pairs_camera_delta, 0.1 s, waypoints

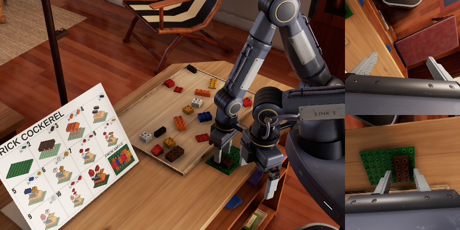R 166 132 1478, -1 77 64, -61 50 -61, 48. L 208 154 1099, -1 77 64, 38 59 -71, 110. Base. Camera 1084, 1 -77 -64

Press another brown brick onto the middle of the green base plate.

R: position x=-51 y=-22 z=-6 rotation rx=-0.3 ry=-0.2 rz=-0.3 grip=+12 | L: position x=+0 y=+0 z=+0 | base forward=+0 left=+0 turn_left=+0.0
